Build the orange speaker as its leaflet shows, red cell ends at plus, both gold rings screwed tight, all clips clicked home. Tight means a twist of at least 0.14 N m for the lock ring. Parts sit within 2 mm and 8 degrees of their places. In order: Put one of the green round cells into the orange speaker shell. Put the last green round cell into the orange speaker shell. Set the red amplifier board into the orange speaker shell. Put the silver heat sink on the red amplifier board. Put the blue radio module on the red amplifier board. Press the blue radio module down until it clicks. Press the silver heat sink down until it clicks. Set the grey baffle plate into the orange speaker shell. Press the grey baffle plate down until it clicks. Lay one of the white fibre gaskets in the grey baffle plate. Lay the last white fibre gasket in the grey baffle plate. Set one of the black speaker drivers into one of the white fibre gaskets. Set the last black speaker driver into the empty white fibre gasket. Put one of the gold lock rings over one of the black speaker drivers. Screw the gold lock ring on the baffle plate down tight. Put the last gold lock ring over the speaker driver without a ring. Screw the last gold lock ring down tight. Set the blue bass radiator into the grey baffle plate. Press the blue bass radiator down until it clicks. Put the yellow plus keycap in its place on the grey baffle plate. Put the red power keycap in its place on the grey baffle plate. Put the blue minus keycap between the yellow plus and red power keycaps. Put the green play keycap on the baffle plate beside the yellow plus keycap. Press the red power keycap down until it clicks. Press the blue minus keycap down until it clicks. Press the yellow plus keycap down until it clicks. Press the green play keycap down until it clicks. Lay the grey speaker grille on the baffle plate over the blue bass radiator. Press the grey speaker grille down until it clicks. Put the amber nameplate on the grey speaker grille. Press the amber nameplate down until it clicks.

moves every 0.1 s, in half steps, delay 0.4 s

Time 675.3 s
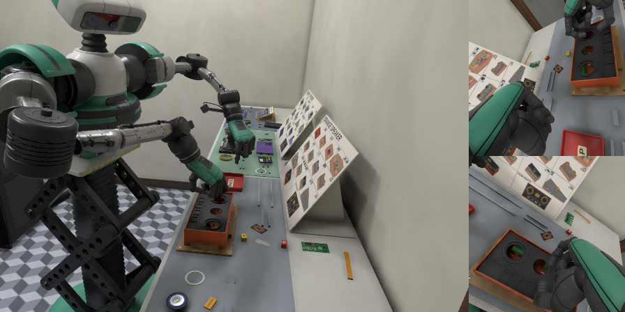C521 R492608450489599513599512493012t524530608i517571610m506543578r490540567l478539560e432544371 L514603503500600501449500586000t521456580i517452625m506456574r490460566l478462560e466537599

Rt488520486i503505496m501514491r499532482l491537489
Rt493503500i498490509m500493506r500509492l498510493
Rt497486510i492462524m499452521r500483510l500496503
Rt490471514i491431526m500411500r504430514l507464512
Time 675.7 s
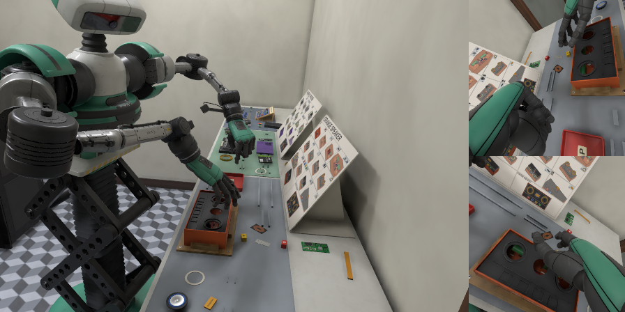C521 R492609450489599513599512493033t568592581i524638603m504641612r483623614l462594604e432544371 L514603503500600501449500586000t521456580i517452625m506456574r490460566l478462560e466536599

Rt479459509i495422514m502411467r507404481l517430493
Rt469457497i499446502m503443452r507424455l518433468
Rt476468495i501476497m502482467r504468452l507460457
Rt485481495i500494498l504490471
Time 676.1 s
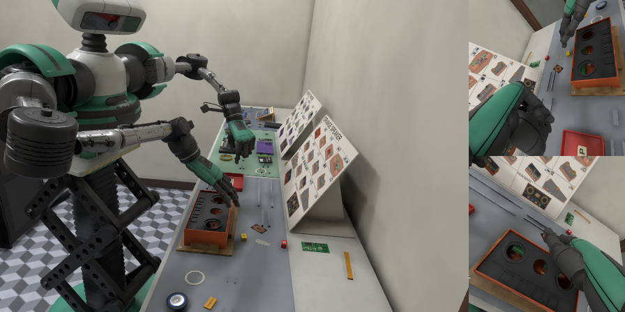C521 R492609450489599513599512493008t556596581i520618618m504620623r483630609l458612595e432544371 L514603503500600501449500586000t521456580i517452625m506456574r490460566l478462560e466536599

Rt494495497i500496499m500499494r500500492l504500490
R498502499499500496500t498498499i500496499r500500497l501501497
R494512498492500477500t498499499e496508499
R490524499484502458500m500500499e496524501
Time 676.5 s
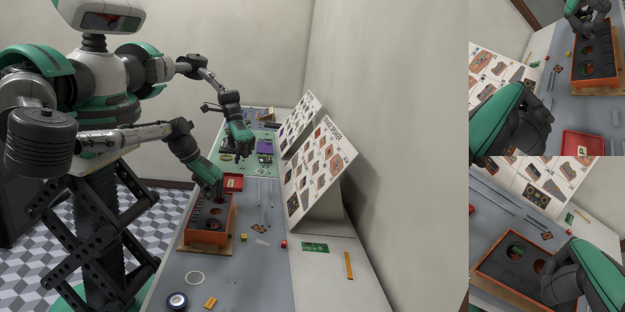C521 R492609450489599513599512493000t527548583i517553626m506544579r490540571l476538566e432544371 L514603503500600501449500586000t521456580i517452625m506456574r490460566l478462560e466536599

R487530501481502447500i500499500e496542505
R489530501483502448500e497550510
R493526502489502466500
R497520503496500484500
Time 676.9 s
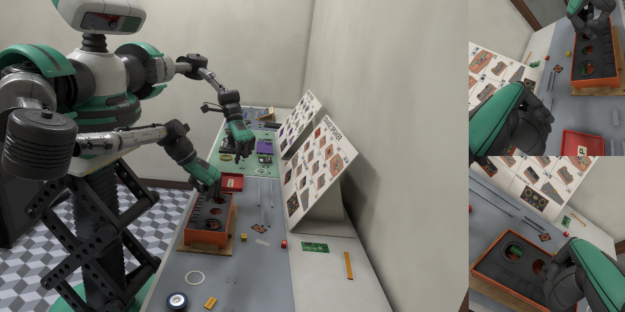C521 R492610450500600509600501493000t522545581i517549625m506543575r490540566l477539560e431544370 L514603503500600501449500586000t521456580i517452625m506456574r490460566l478462560e466537599

R500524500
R500528500
R498532499
R498540499
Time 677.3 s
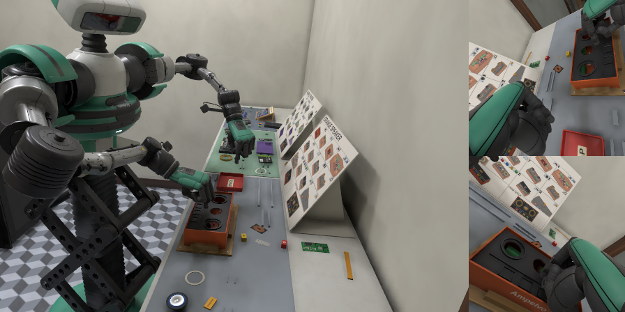C521 R491616450529596499595471493000t521544581i517548625m506543574r490540566l477539560e431553372 L514603503500600501449500586000t521456580i517452625m506456574r490460566l478462560e466537599

R498540499
R500538500
R501522498e507498504
R502502499
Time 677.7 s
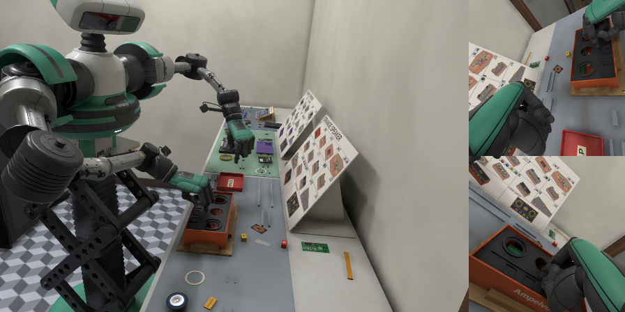C521 R491618450532595499594468493000t521544581i517548625m506543574r490540566l477539560e430555372 L513602502501600501449500586000t521456580i517452625m506456574r490460566l478462560e466537598

R504488499i500498499
R502476499500500508500i500498499
R505468497506500524500
R509466498513498543500i500499500
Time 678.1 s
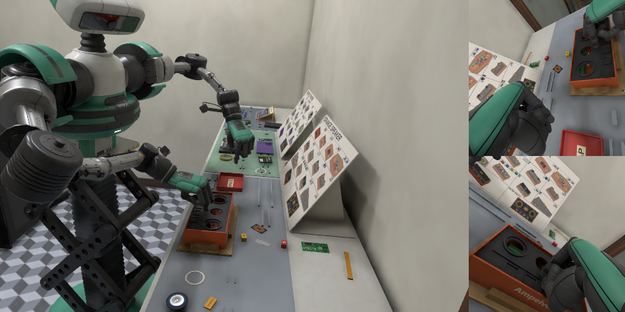C521 R491618450532595499595468493000t521544581i517550625m506543574r490540566l477539560e430555372 L513603503500600501449500586000t521456580i517452625m506456574r490460566l478462560e466537598

R511466499519498553500i500499500e506444493
R510468501519498553500i500500501
R508478502513498535500
hold
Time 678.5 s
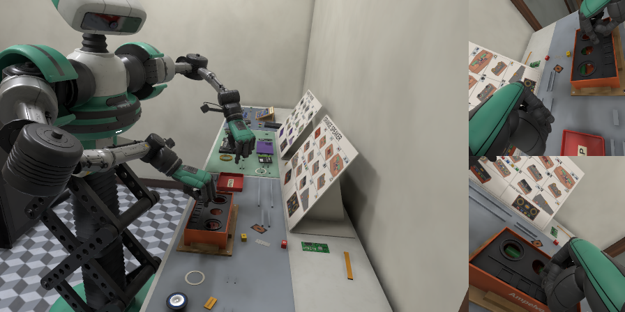C521 R492614449519598502598481492000t521544581i517547624m506543574r490540566l477539560e431552371 L514603503500600501449500586000t521456580i517452625m506456574r490460566l478462560e466537599

hold
hold
hold
Lt500500508i499491502
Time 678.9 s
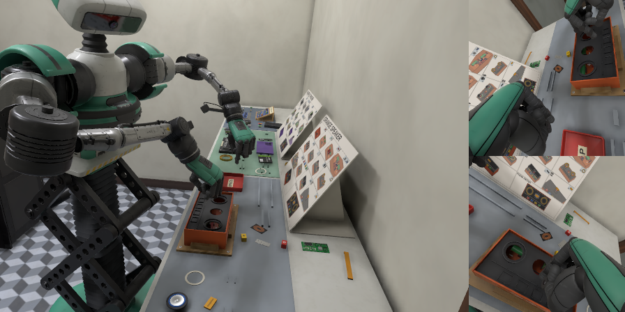C521 R492608450490599513599511494000t521544581i517547624m506543574r490540566l477539560e432543371 L514603503500600501449500586000t521456580i517452625m506456574r490460566l478462560e466537599

Lt498509529i497473504
Lt496533543i498454502l501500500
Lt495551534i498453497
Lt497546516i501467495
Lt498529501
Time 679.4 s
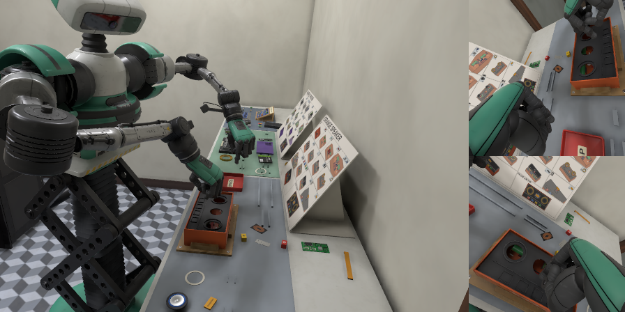C521 R492608450490599513599511494000t521544581i517547624m506543574r490540566l477539560e432543371 L514603503500600501449500586000t521456581i517451625m506456574r490460566l478462560e466537599

Ll501499500
Li500498499
R497498495 L503502505t500495501i500503501
R490494468499492498500 L516510531502498499500t500488501i499509502
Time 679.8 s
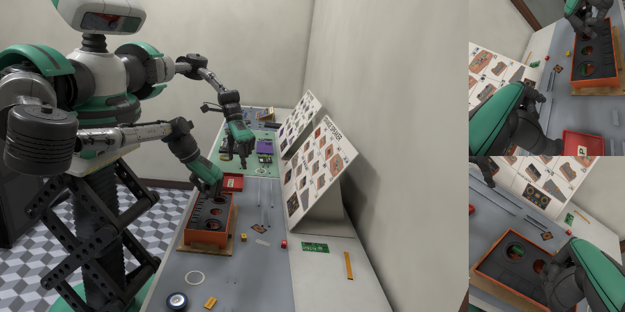C521 R492608450490599513599511493000t521544581i517547624m506543574r490540566l477539560e432543371 L514603503500600501449500586048t516493625i514404627m506456574r490460566l478462560e466537599

R484490436495480495500 L533522561505494497500t500486500i499513501
R476486413493474494500 L544530581507492496500t500488496i500514497
R472486403493472494500e396474457 L549532588508492494500t500490490i500511493
R472486399494470492500 L551532593508490494500t501488484i501511486
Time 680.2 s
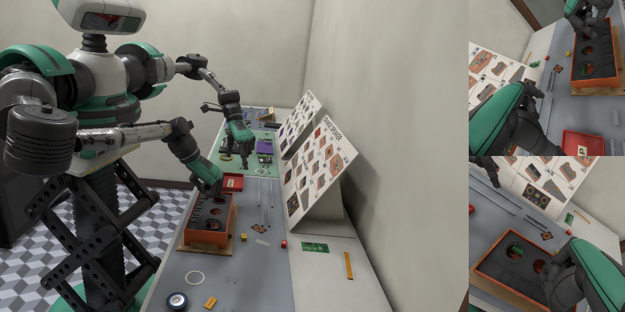C521 R492608450489599513599511493000t521544581i517547624m506543574r490540566l477539560e432543370 L514603503500600501449500586070t515510623i515395624m506456574r490460566l479461560e466537599

R473484401494470492500 L551534595507490496500t501491489i500508490
R475486408494472492500 L551534593509490496500t500491500i501511496m500500499r500499498l500500499
R479488416494474492500 L552534591509492496500t499500498i499500497m501500500r500499500l500501500
R482490429496478493500 L548532583507492496500t499498498i500502499
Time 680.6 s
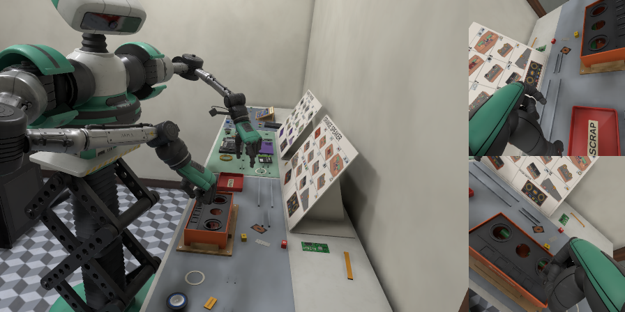C521 R488606433492599507599507510000t521544581i517547624m506543574r490540566l477539560e414539362 L523608518503600505445497584044t515493621i515413622m506456574r490460566l479461560e460538602

R486492444497484495500 L541530571507492496500t501488494i502511496m500500498r500500498l500500498
R492496469499490498500 L529532552t502477492i504523492m500500497r500500497l501500497
R497498489 L518532532503498497500t500503499i500497499m500500501r500501500l500499500
L510522517502498499500t500507500i499493499r500500502l500500502
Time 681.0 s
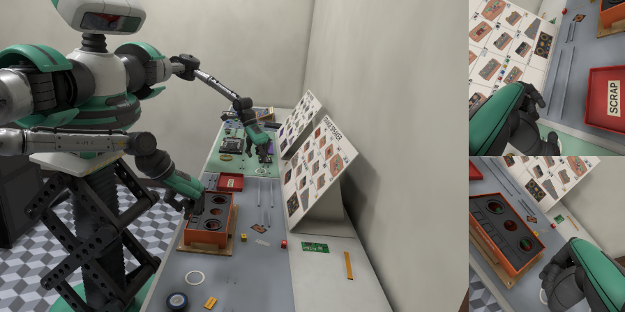C521 R483603413498600502596502529000t521544581i517547624m506543574r490540566l477539560e392537358 L534616538505599511440494580028t516483613i516424613m506456574r490460565l479461559e457538603

R500500500 Lt499516502i498484501m500500502l500500502
hold
hold
hold
